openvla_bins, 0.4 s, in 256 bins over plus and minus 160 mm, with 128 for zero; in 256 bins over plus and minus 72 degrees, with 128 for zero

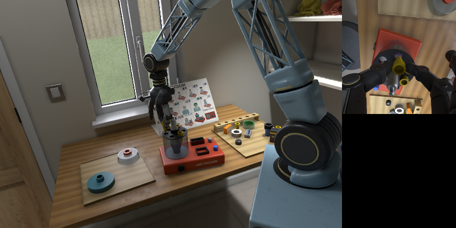R -32 34 1082, 10 91 40, -42 -33 85, 21, tips 0 -23 175, 30 94 176, 0 21 178, -30 100 175. Base. Camera 699, -10 -91 -40

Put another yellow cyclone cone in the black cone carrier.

130 135 130 128 128 128 11 128 128 128 128 128 128 128 128 128 128 128 128 128 128 128
